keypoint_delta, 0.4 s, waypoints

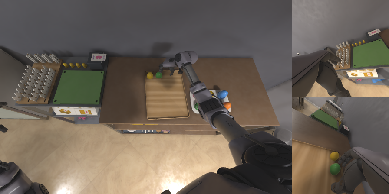R 148 751 505, 0 100 -1, -90 0 44, 59, tips 15 10 124, 24 84 125, 5 84 125, -11 41 66, -27 37 59. L -583 485 114, 0 100 0, 49 0 -87, 96, tips 15 12 123, 26 -105 124, 5 -106 125, -16 -106 122, -40 -102 103. Camera 851, 0 92 38, 100 0 0

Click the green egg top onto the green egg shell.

R457521530498499488504499516t500500500i500500500m500501500r500500500l500500500 L500500500500500500500500500
